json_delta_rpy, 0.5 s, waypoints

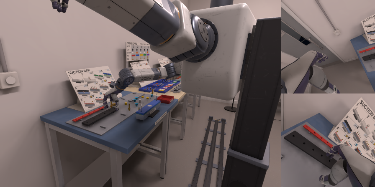R 570 78 918, 0 -1 -100, 98 20 0, 64, tips 15 7 124, 24 86 126, 7 86 125, -10 40 66, -21 39 59. L 353 353 1378, 0 0 -100, -88 -48 0, 96, tips 15 12 123, 21 -106 124, 4 -106 125, -13 -107 122, -28 -104 102. Base. Camera -115 624 1257, 62 -74 -28, -77 -64 1

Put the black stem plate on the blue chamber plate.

{"right": {"position": {"x": 31.4, "y": 48.8, "z": -14.8}, "rotation": {"roll": 0.2, "pitch": -0.6, "yaw": 0.0}, "grip": 0.67, "thumb": {"thumb_x": 0.1, "thumb_y": -0.2, "thumb_z": 0.0}, "index": {"index_x": 0.0, "index_y": 0.2, "index_z": 0.0}, "middle": {"middle_x": 0.0, "middle_y": -0.4, "middle_z": 0.1}, "ring": {"ring_x": 0.0, "ring_y": 0.0, "ring_z": -0.8}, "little": {"little_x": 0.2, "little_y": 0.0, "little_z": 0.1}}, "left": {"position": {"x": -0.3, "y": 0.3, "z": -0.4}, "rotation": {"roll": 0.1, "pitch": -0.1, "yaw": 0.0}}, "base": {"forward": 0.1, "left": -0.6, "turn_left": 0.0}}
